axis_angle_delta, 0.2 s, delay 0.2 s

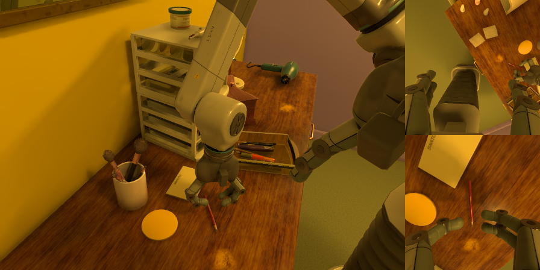R 436 -371 847, 0 1 -100, -95 30 0, 28, tips 0 -23 130, 12 22 131, -12 22 131. L 482 -89 1139, 0 0 -100, 0 -100 0, 126, tips 0 75 145, 12 -74 147, -12 -74 147. Camera 696 -42 1335, -45 -68 -57, -85 53 4

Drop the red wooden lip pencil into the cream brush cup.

right position: -0.7 -2.8 -1.5; rotation: -0.77 0.26 0.58 0.8; gripper: 1.9; thumb: 0.0 0.4 0.0; index: 0.0 -0.5 0.0; middle: 0.0 -0.5 0.0
left position: 0.0 0.1 0.0
